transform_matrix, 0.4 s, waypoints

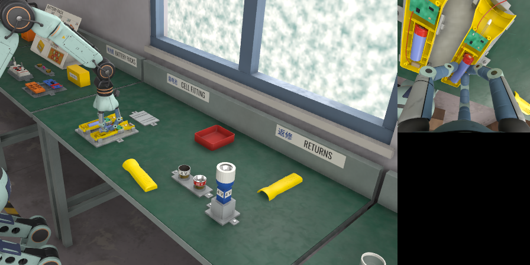R 434 0 50, 0 0 -100, 23 -97 0, 14, tips 0 -20 147, 9 8 144, -9 8 144. Base. Camera 4 -1458 866, 44 75 -49, 87 -49 4
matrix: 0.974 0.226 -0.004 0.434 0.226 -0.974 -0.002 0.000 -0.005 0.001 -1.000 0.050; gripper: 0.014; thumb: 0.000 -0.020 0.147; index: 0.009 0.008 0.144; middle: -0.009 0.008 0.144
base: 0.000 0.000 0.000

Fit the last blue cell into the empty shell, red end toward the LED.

matrix: 0.974 0.226 -0.004 0.434 0.226 -0.974 -0.002 0.000 -0.004 0.001 -1.000 0.042; gripper: 0.001; thumb: 0.000 -0.010 0.142; index: 0.005 0.003 0.141; middle: -0.004 0.002 0.140
